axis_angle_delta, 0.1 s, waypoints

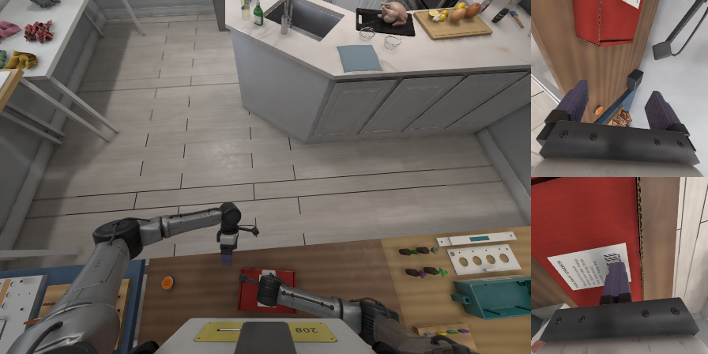R 83 -11 100, 1 0 -100, 100 -5 1, 0. L 190 142 184, -82 4 -57, -57 3 82, 89. Base. Head 0 69. Camera 217 0 956, 36 0 -93, 0 -100 0

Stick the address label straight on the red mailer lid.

right position: -0.2 0.0 -1.4; rotation: -0.53 0.85 -0.03 0.1
left position: -0.2 0.1 0.0; rotation: 0.19 0.97 -0.17 0.5; gripper: 9.4
base: 0.0 0.0 0.0
head: 1.0 -0.5
